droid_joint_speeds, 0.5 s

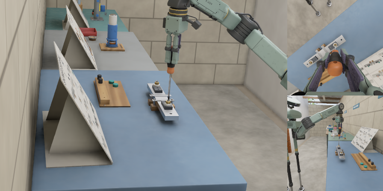R joints 62 115 -66 81 -67 115 -114, 700 -136 235, 0 0 -100, 59 81 1, 30. Torso joints 583. Base. Camera 1107 1437 681, -18 -92 -35, -98 17 7

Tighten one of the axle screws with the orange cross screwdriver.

[0.06, 0.19, -0.21, -0.01, 0.18, -0.18, 1.59, 1.00, 0.003, 0.000, 0.000, 0.000]
